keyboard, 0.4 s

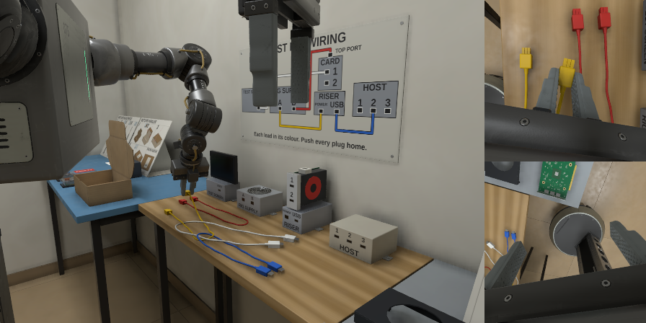R 44 -3 346, 0 100 0, -41 0 -91, 110. L -186 300 1040, -19 88 43, 91 0 42, 18. Camera 375, 0 19 98, 100 2 0

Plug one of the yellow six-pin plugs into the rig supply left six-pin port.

L> d46 r16 s9 k1 e29 l3 x18
